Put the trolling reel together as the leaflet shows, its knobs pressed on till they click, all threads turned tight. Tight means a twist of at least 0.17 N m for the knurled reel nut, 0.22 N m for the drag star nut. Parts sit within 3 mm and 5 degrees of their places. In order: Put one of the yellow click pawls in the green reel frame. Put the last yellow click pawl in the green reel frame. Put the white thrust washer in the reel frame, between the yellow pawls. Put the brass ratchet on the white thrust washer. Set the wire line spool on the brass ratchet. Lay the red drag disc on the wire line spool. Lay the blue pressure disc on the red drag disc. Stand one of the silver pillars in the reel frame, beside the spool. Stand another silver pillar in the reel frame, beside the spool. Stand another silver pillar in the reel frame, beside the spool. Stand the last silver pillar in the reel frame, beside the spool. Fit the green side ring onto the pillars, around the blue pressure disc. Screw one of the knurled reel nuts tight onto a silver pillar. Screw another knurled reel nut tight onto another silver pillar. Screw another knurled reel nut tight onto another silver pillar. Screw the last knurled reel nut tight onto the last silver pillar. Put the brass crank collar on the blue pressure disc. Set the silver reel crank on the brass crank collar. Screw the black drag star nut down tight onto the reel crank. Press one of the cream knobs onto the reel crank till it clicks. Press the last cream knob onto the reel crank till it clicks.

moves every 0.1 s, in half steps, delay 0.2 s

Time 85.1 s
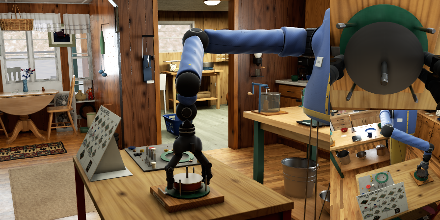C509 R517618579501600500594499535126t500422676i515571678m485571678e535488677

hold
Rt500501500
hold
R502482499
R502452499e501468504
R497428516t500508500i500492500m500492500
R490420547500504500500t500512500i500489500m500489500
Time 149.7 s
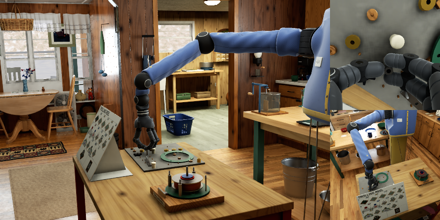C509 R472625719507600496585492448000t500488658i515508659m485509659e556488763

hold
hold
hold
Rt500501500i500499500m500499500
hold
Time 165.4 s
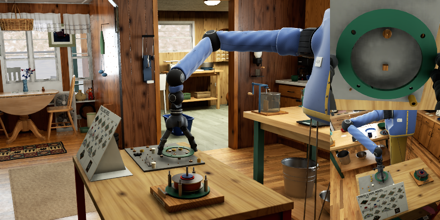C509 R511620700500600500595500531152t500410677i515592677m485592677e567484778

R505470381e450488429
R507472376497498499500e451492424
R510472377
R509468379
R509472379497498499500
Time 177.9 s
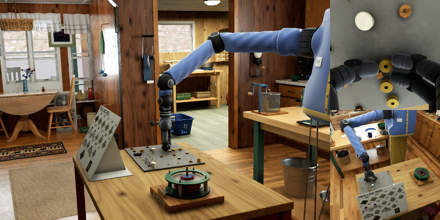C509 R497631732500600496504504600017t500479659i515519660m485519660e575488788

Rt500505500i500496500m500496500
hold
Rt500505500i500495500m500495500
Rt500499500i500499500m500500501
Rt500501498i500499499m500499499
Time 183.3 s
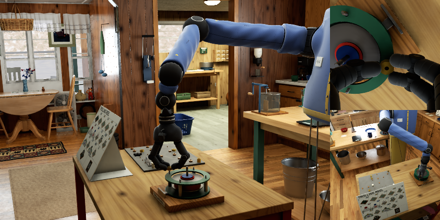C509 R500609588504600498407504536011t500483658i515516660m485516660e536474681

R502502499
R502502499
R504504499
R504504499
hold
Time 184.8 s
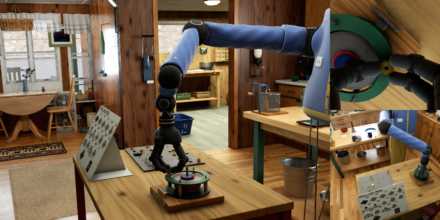C509 R500611588503600497423505563010t500483659i515515660m485516659e535480684

R501500497500604500500
R502500499500604500500
R502500499500604500500
R502500499500602500500
R500500500499600498500
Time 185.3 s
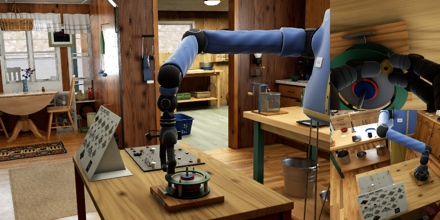C509 R500612588500600496504504600010t500482658i515515660m485516659e534490688

R500500500499600498500
R500500500500600500500
R500500500500600500500
R501500502500600500500
R501500502502600499500e502528489
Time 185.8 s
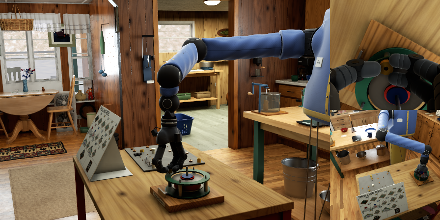C509 R499612588496600497582505557010t500482658i515515660m485516659e535499690

R501500502502600499500
R501500502500600500500
R501500502500600500500
R501500502500600500500
R503500501500600500500e501512485
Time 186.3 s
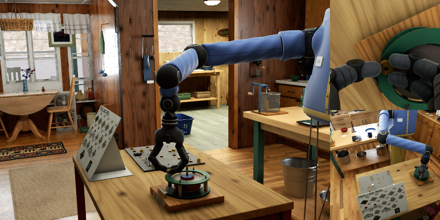C509 R499612589496600501595504470010t500483658i515515660m485516660e535506688

R503500501500600500500e499494485
R503500501502600499500e500490483
R503500501502600499500e501496485
R503500501500600500500e500496487
R503500501500598500500e499496492
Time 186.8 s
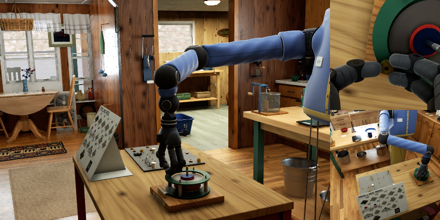C509 R500612589499600504535504406010t500483658i515516660m485516659e535506685

R503500501500598500500e499500492
R503498501500600500500e499504498
R502498499500600500500e500506496
R502498499502600499500e502508495
R502500499499600498500e499510498
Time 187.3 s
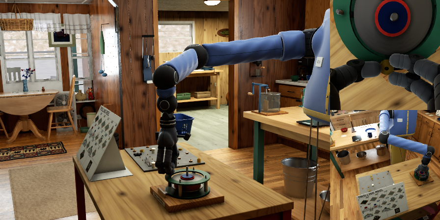C509 R500612589502600504448504415010t500483658i515516660m485516659e535505685

R502500499500600500500e500512506
R502498499500600500500e501514508
R502498499500584500500t500503499i500497498m500497499e500510506
R502498499500548500500t500501500i500499500m500499500e499498498
Rt500499500i500501500m500501500
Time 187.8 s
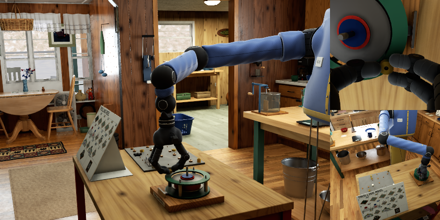C509 R501612588504600501401504485010t500483658i515515660m485516659e535507687

Rt500498500i500502500m500502500e500494494
Rm500502500
Rm500501500
hold
R503496497500486500500e499482492
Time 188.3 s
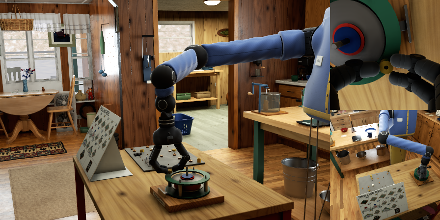C509 R500612589504600501400504492014t500480658i515517660m485517659e535505687

R503494497500450500500e495452481
R503490497500420500500
R504492499500406500500e499458479
R499492498500400500500
R501496497500398500500i500501500
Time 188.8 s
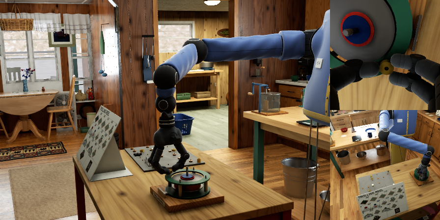C509 R500611588504600502416504445015t500480658i515517660m485518659e535496684

R504502499500396500500m500501500e501472485
R502496499501396502500
R501496497501396502500e503462484
R500496496500396500500
R501498497500394500500
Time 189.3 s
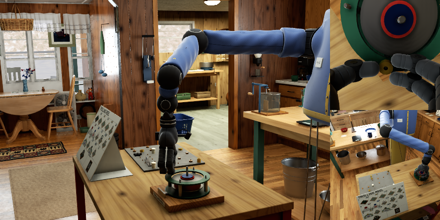C509 R500611588500600505496505400016t500480658i515518660m485518659e535485680

R503500497500392500500e504466488
R503498497498398501500
R502498495498408501500e502480495
R503498497500412500500
R504500494501406502500
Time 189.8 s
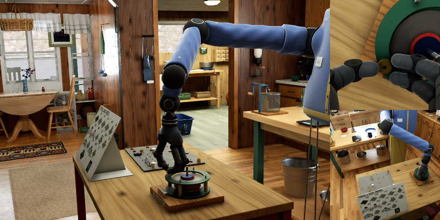C509 R500611588497600503578504438016t500480658i515518660m485518659e536476678

R505500496501398502500
R505498496500394500500e507466489
R506500498500392500500t500501501
R506498498498390501500e510458481
R504498499498392501500
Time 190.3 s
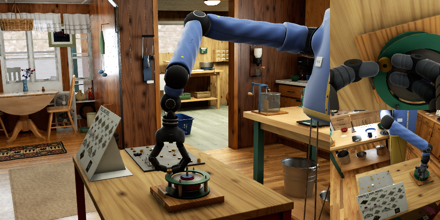C509 R500611588496600499596504526016t500480658i515518660m485518659e538466676

R504496499500392500500t500501500
R504498499500392500500
R504498499498392501500e513466467
R504498499498392501500
R504498499498390501500
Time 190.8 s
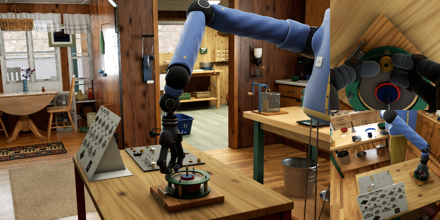C509 R500611588499600496530504595016t500480659i515520660m485518659e541455669

R504498499500396500500t500500499
R504498499500402500500i500497499
R503496497498404501500t500505500i500499500m500496501e514486463
R504498499498404501500e506500476
R503498501501408502500m500496500e498512490
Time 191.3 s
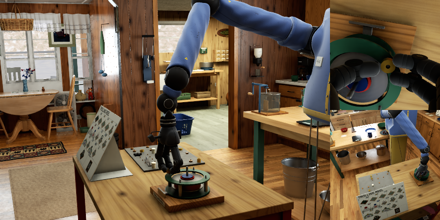C509 R501611588503600497440505580015t500481658i515520661m485518660e546447658

R502498499501436502500t500499499i500497498m500500499e495516498
R501498497500478500500t500500498i500495498m500499498e489524510
R501498497500528500500t500503497i500494497m500497498e479538536
R501496497500570500500
R501496497500594500500m500496498
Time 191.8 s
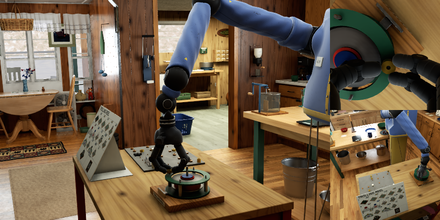C509 R501611588504600498415504552011t500484658i515519660m485516660e544450661

R501496497500604500500t500503499m500495498
R503496497502608499500
R503496497502610499500i500495498
R501496497500610500500
R502496499500608500500e487546528
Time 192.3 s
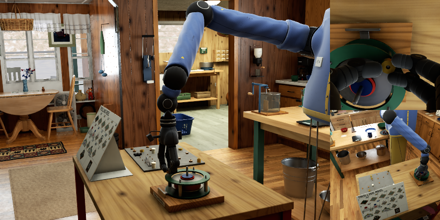C509 R500611587501600496491504599010t500484657i515519661m485515660e539461674

R504496500502606499500t500504498
R504496500502606499500
R504496500502606499500
R504496500502604499500
R506496500502604499500e494542502
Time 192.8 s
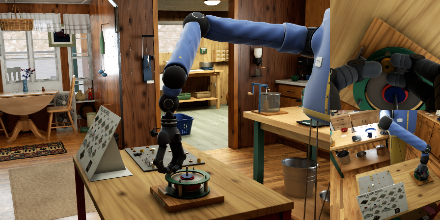C509 R499611588497600497577504564009t500484658i515517661m485513659e536472681

R506496500502600499500i500496497m500499500
R508496499502594499500e498524494
R508496499502588499500e498522490
R508496499502592499500e497534493
R508498499502600499500e497542497
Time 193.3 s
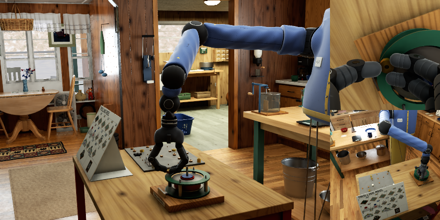C509 R499611588496600500598504481008t500483658i515516661m485512659e535480682

R508498499502604499500e497544497
R508496499502604499500e498544494
R507496497501604497500t500505498i500496496m500501501e498542494
R507498497499604498500
R507498497500606500500
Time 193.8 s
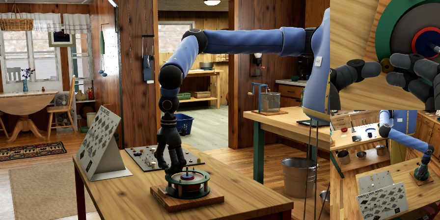C509 R499611589498600504543504410008t500483658i515516661m485512659e535490683

R507498495502606499500e502538493
R507496495501604497500e500538494
R506496493499604498500e501536502
R506496493499604498500
R504496494500602500500
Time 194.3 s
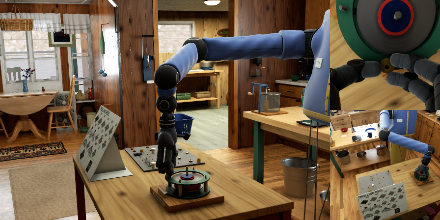C509 R500612589502600504451505413009t500484658i515517661m485513659e535499684

R504496494500602500500
R504496494500602500500e503534509
R502496495497600499500e501528508
R500496494498584501500t500503499i500497497e501514508
R500496496500548500500t500501500i500499500e501500502
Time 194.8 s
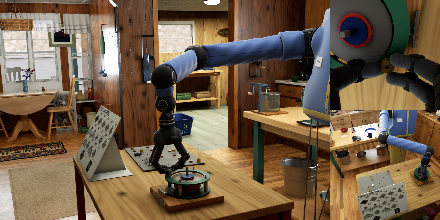C509 R501612589505600501401505487009t500484658i515517661m485513659e535507687

Rt500499500i500501500m500501500e499488496
Rt500497500i500503500m500503500
hold
R500496496t500498500
hold
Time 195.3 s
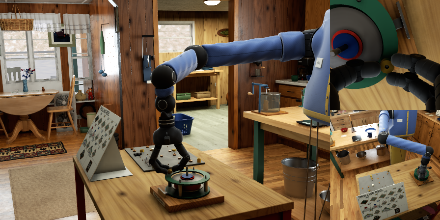C509 R501611589505600500400505508013t500481658i515519662m485514658e535506687

hold
R502496499498460501500i500500499m500502500
R502494499498418501500i500499499m500502501
R504494499501404502500e497444474
R504496499501406502500t500500501e498430473
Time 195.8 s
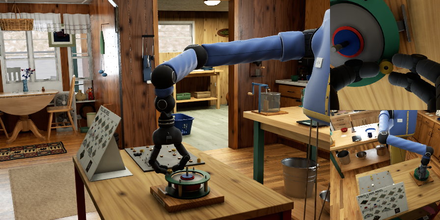C509 R500611588505600500402505479015t500480658i515520661m485517659e535504687

R501496497501406502500
R500498500500402500500m500501500
R502498499500398500500i500499499e501470485
R500496500500398500500
R501498497501398502500e503462480
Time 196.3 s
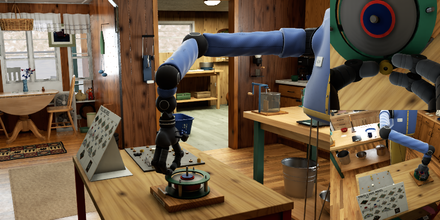C509 R500611589502600504456504411016t500480659i515519661m485518660e535490682

R502498495501394502500
R503496497500392500500
R503498497500400500500e504466488
R501498497498408501500
R502498495500412500500e502484499
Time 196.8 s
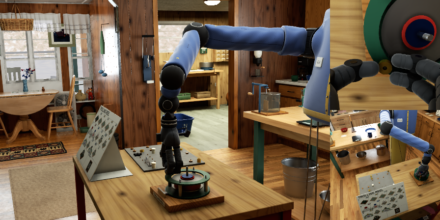C509 R500611589498600504547505412016t500480659i515519660m485518660e536479678

R503498497500406500500t500501499
R503498497500398500500
R505498496501392502500e507464489
R504498494499390503500e509456484
R505498496498392501500
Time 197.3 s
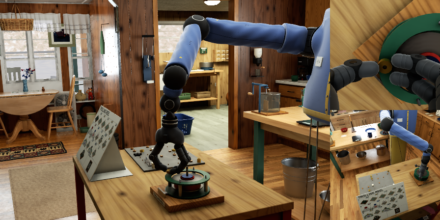C509 R500611588496600501598504483016t500479658i515518660m485518660e537471677

R506498498500392500500
R504498499500392500500t500501500e511462479
R504498499498392501500
R504498500498392501500t500501500
R504498500501390502500
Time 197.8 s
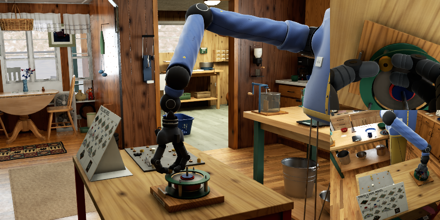C509 R500611588497600497568504573016t500480658i515519660m485518659e540459672

R504496499501390502500e518462457
R503498497498392501500i500499500
R503498497498394501500t500500501
R502498499500400500500
R502496499500404500500t500504500i500498499m500497500e511492466
